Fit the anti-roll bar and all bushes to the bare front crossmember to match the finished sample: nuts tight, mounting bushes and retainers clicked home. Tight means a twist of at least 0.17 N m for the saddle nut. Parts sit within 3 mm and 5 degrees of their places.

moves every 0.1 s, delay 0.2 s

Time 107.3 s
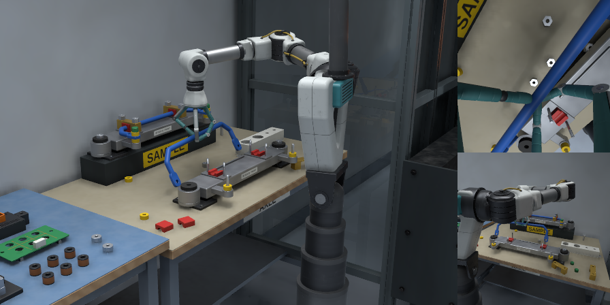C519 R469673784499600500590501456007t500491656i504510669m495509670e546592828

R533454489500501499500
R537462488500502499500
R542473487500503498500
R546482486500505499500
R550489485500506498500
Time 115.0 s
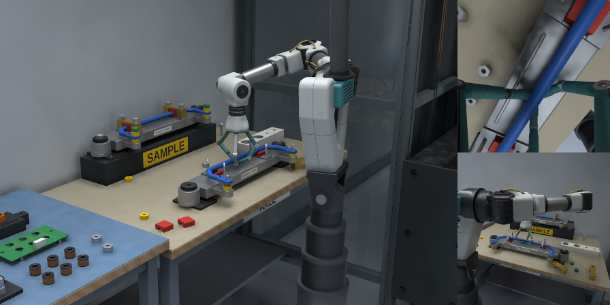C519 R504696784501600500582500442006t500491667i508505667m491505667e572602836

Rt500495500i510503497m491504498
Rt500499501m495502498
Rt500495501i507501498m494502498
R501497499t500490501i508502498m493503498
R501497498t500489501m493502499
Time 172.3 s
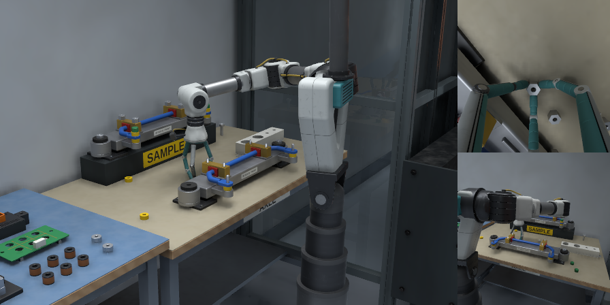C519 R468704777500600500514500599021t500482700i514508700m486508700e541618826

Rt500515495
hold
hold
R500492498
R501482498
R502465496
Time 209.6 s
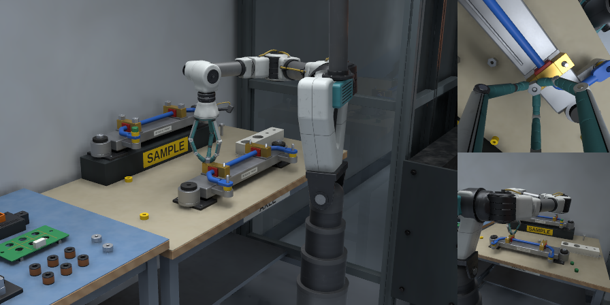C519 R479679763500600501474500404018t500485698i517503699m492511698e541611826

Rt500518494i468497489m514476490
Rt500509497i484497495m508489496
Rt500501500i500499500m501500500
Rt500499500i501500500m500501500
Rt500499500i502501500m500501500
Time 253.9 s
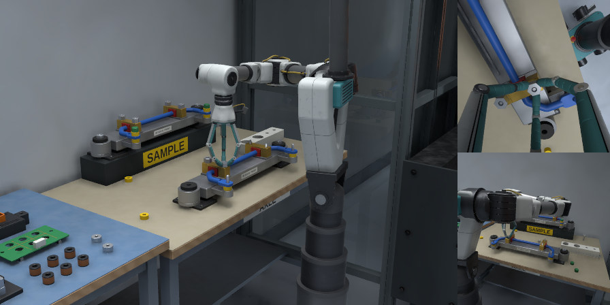C519 R493679753500600500497500400018t500485698i517503699m492511698e542616826

Ri463492484
Ri463493484m520472486
R502497498500508500500
R502497498501522500500t501523491i462493484m520471485
R501497498501527500500
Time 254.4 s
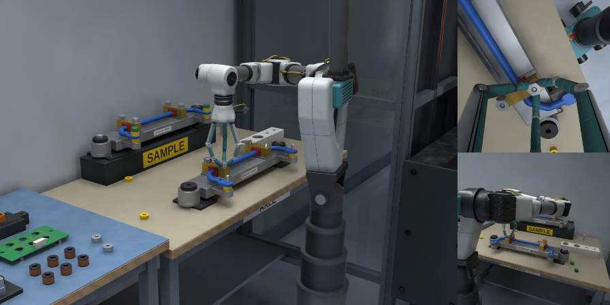C519 R493679753500600500494500400017t500485698i516504699m491510698e542616826

R501497498500521500500t501523491i461494484m519469485
hold
Rt501523491i460496483m518468485
hold
Rt501523491i459497483m517466485
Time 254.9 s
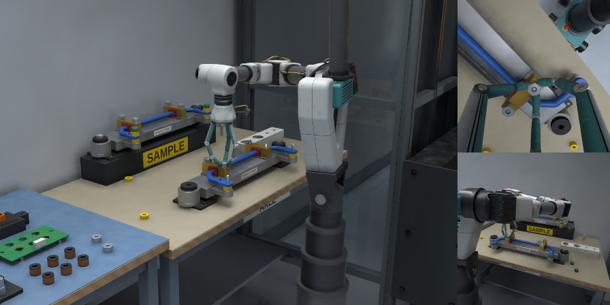C519 R493679753500600500470500405018t500485698i516504699m491510698e542617826

Rt501518494i471492488m518479489
Rt500506498i489499497m505491497
Rt500499500i501500500m499500500
Rt500499500i501501500m498500500
Rt500499500i501502500m498500500
Rt500499500i501502500m498500500
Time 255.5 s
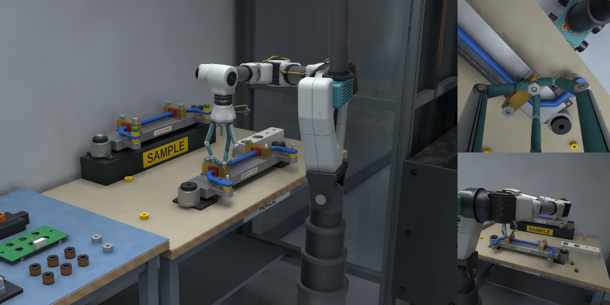C519 R493679753500600500469500405020t500483698i518503699m491511698e542617826

Rt500495500i504504500m493502500
Rt500492500i504505500m491502500
Ri503506500
Rt500498501i501504501m495500501
R501498499i500503501
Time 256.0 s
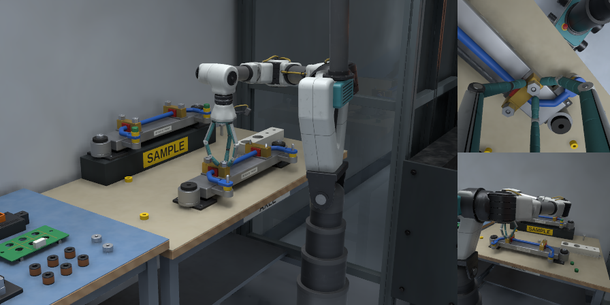C519 R493678753500600500469500405034t500475699i522509699m482514699e542617826

R501492499
R500484498
R496475495m500499500
R491470490501499500500t500499500i500501500m499500500e487483496
R484474485501496500500
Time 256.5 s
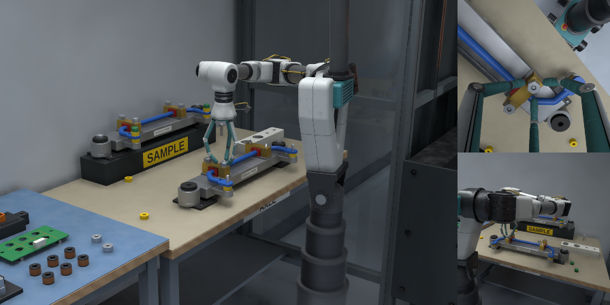C519 R493676753500600500469500405038t500475700i522513700m478513700e542616826

R478480479500492500500
R469490472500486500500
R461495466500481500500
R455498460500476500500
R451499457500474500500
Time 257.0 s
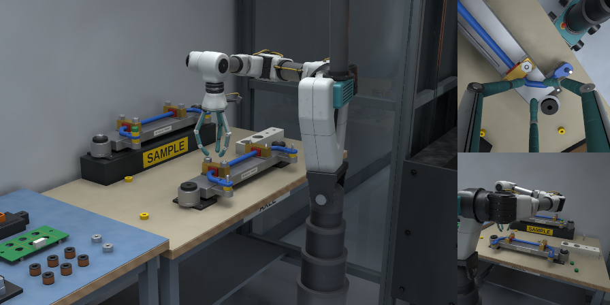C519 R485667746500600500479500402039t500474700i522513700m478513700e532611821

R450499456500474501500
R450500456500474501500
R450502456500475501500
R451506457500476501500
R452517458500481501500
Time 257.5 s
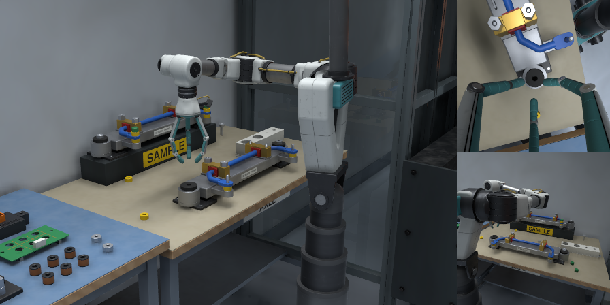C519 R465667728501600500515500401039t500474700i522513700m477513700e512610803

R454528461500486501500
R458541464500492501500
R462549467
R466552470
R469550472500500502500
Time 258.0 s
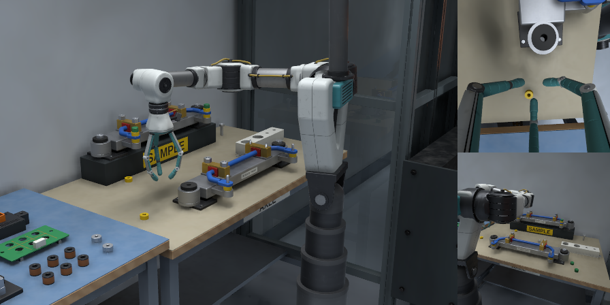C519 R445678711502600500538500407039t500474700i522513700m477513700e499612783

R475540478
R483528484
R491514492
R497506496
hold
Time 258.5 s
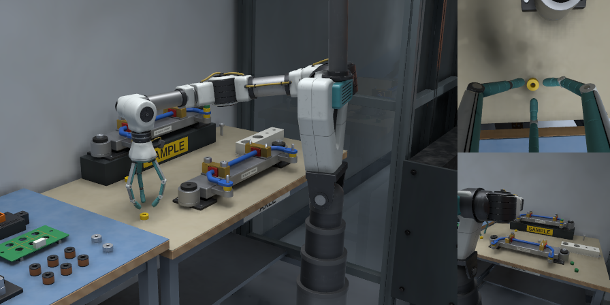C519 R434695701501600501538500408039t500474700i522513700m477513700e494620767

hold
hold
R500503499
R500509498
R500515498
R500518498
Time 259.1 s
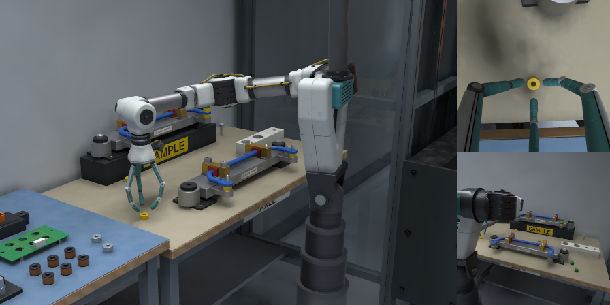C519 R433696701500600500538500408039t500474700i522513700m477513700e494621767

R500517499
R501514499
R501509499
hold
hold
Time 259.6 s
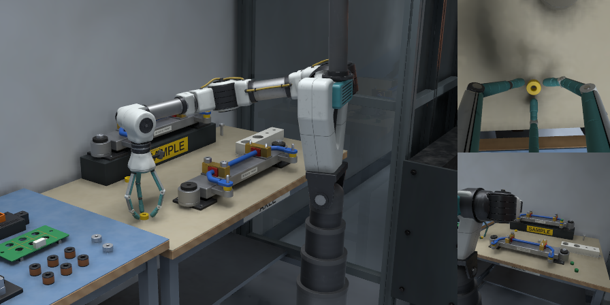C519 R433703701500600500538500408039t500474700i522513700m477513700e494625766

Rt500504500i497498500m503498500
Rt500506500i495497500m505497500
hold
Rt500506500i495497500m505497500
Rt500506500i495497500m505497500
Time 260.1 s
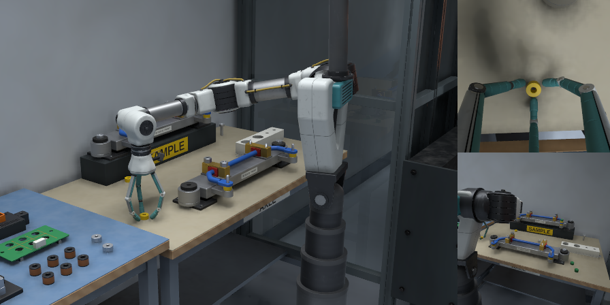C519 R433704701500600500538500408033t500478700i520512700m480512700e494625766

Rt500506500i495497500
Rt500503499i496497499m503498499
Rt500508497i490493496m510494496
Rt500513495i483490493m516490493
Rt500515495i481489492m518489493
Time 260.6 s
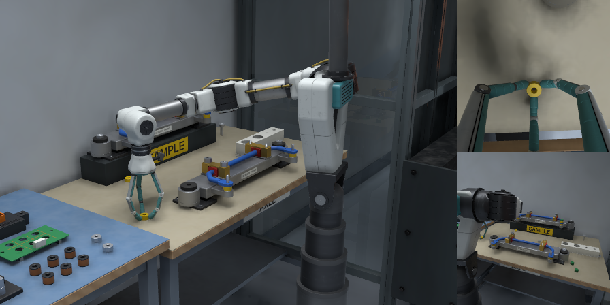C519 R433704701500600500538500408024t500483700i516510701m484510700e494625766

Rt500514495
Rm518490493
Rm518491493
hold
hold
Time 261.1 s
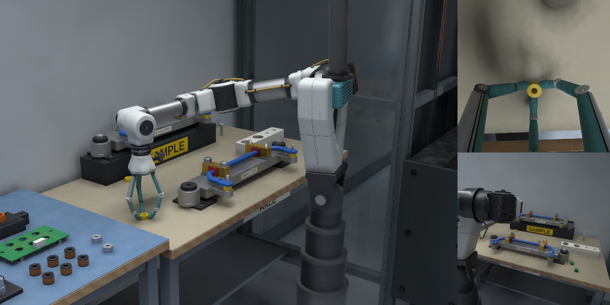C519 R433704701500600500538500408021t500484699i515509700m485509699e494625766

R501491499
R502483501
R507470505
R514461511
R521450517
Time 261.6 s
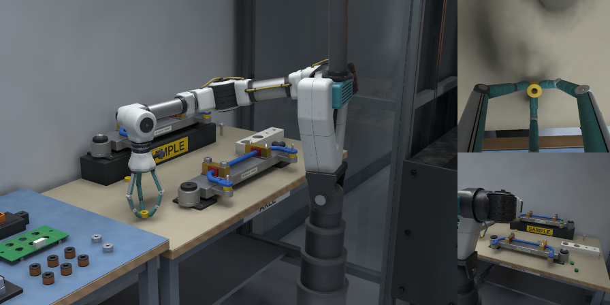C519 R433701701500600500538500408021t500484699i515510700m485509699e494624766

R526443521
R529440523
R531442525
R535451528
R540463533500500499500
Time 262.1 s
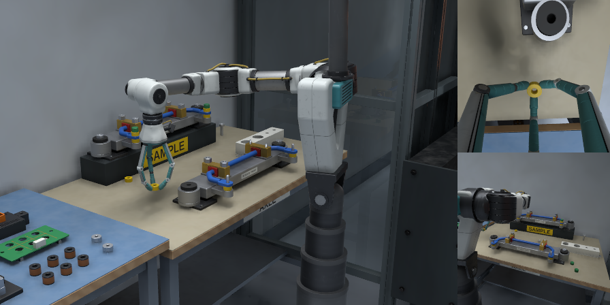C519 R442680709499600500538501408021t500484699i515510700m485509699e497615778

R546478538
R551489543
R554496546t500512496m519491493
R556499547
R556500547
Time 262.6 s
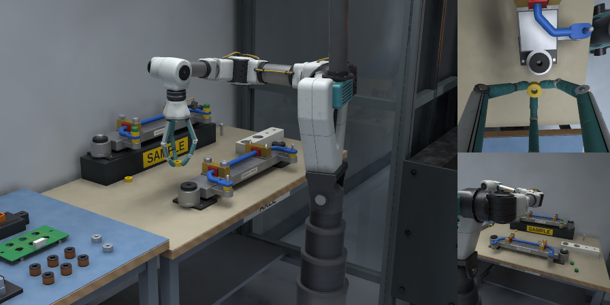C519 R460668725499600500538500408021t500484699i515510700m485509699e507609797

R556500547
R556499546
R556499547
R556499547
R556499547
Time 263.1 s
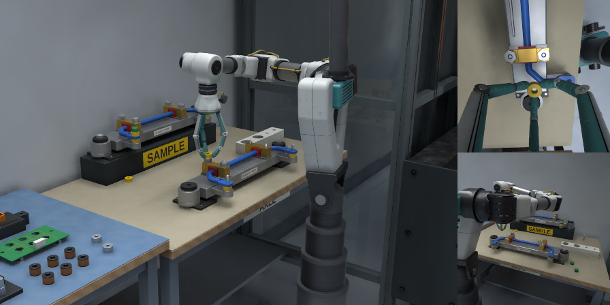C519 R483668746499600500538500408021t500484699i515509700m485509699e528611818

R556499546
R556499546
R556499547
R556499547
R557499547
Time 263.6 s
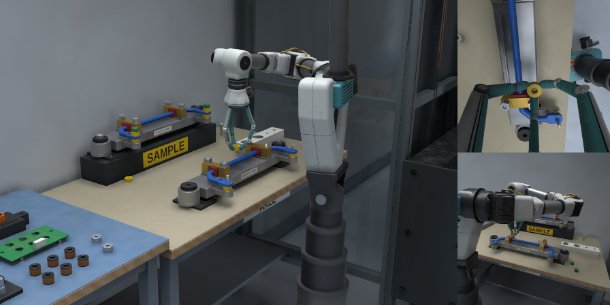C519 R506668767499600500538500408021t500484699i515509700m485509699e558611833

R556499547
R556499547i481490493m519491493
R556499546
R556501547
R556504546e594483463
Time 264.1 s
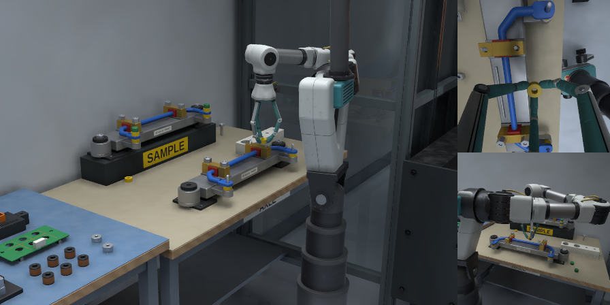C519 R529668788499600500538500408021t500484699i515509700m485509699e599607836

R553509545e584482458
R548513540e572485458
R538515532e551489466
R527511522
R514506511
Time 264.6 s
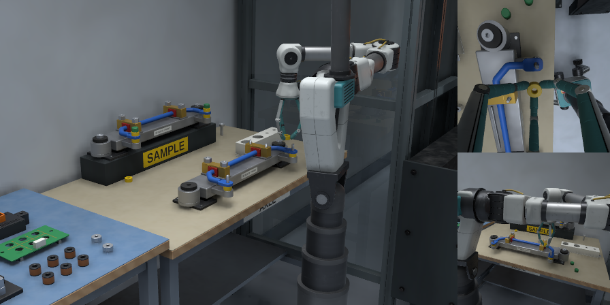C519 R551672808500600500538500408021t500484699i515510700m485509699e636600823

R506503504
R502500500
Rt500511497i481491492m519492493
hold
hold
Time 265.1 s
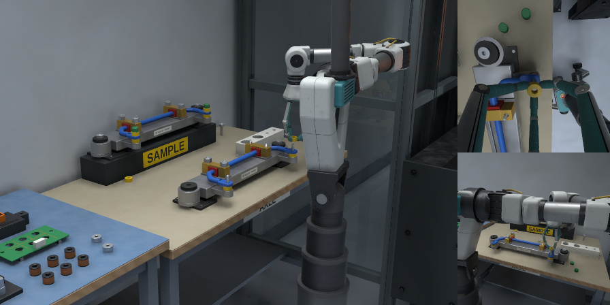C519 R556675812500600500538500408021t500484699i515510700m485509699e644598817

hold
hold
R499499498
hold
hold
hold
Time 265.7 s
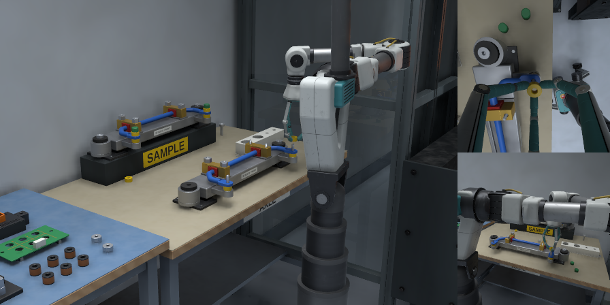C519 R556675812500600500538500408021t500484699i515510699m485509699e644598817

hold
R500502500
R500506500499500501500
R500510500
R501511500
R500514499
R500516499
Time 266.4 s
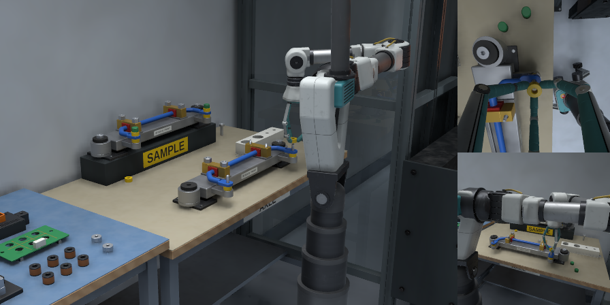C519 R555677812499600499538500408021t500484699i515510699m485509699e644598817

R500516498
R500512499t500508498i485493495m515494495
R500507499t500503499i495497498m505498498
Rt500499500i501500500m499500500
Rt500499500i501501500m499501500
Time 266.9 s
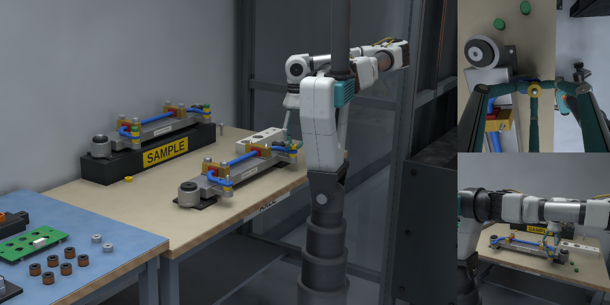C519 R555683812499600499538499408022t500484699i515510699m485510699e644598817

Rt500498500i501501500m499501500
Rt500498500i502501500m499501500
Rt500494500i505502500m496502500
Rt500494500m496502500
Rt500495500i503501500m497501500
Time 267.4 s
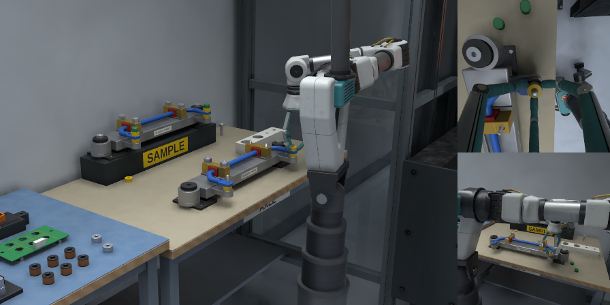C519 R555684813499600499538499408027t500482699i517512700m482511700e644598817

hold
Ri500499500
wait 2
R500491498
R500482498
R501470498
